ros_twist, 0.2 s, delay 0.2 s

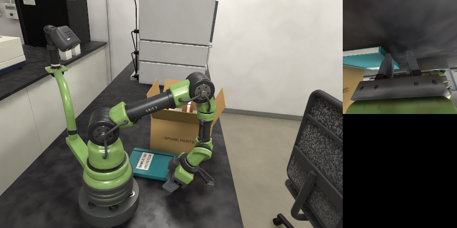R 184 -67 865, -32 38 -87, -75 -66 -2, 34. Camera -195 -460 1416, 59 65 -47, 76 -64 8

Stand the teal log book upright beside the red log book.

twist: {linear: {x: 0.004, y: 0.004, z: 0.047}, angular: {x: 0.03, y: -0.03, z: 0.00}}
gripper: {position: 0.034}
